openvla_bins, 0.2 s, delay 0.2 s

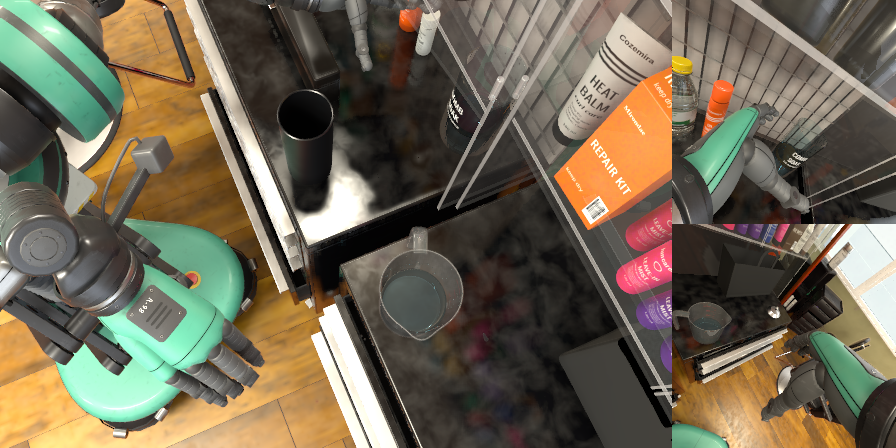R -131 107 640, -1 29 96, 81 57 -17, 96, tips 15 -12 123, 21 106 124, 4 106 125, -13 107 122, -28 104 102. L 100 -276 932, 65 74 18, -71 67 -22, 96, tips 15 26 115, 21 -120 115, 4 -121 116, -13 -121 112, -28 -115 94. Camera 1030, 1 -29 -96

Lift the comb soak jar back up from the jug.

done
